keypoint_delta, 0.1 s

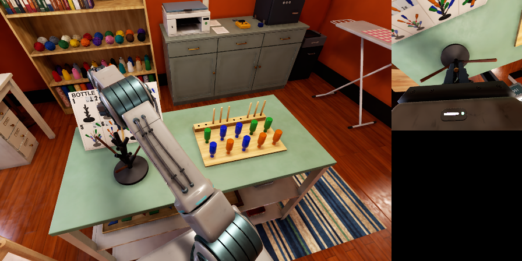R -324 581 598, 13 98 -17, 99 -13 -1, 9. Base. Head -28 46. Camera 789, 0 71 70, 100 0 0

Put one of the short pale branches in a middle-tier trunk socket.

R501505496505499501496500501 B500500500
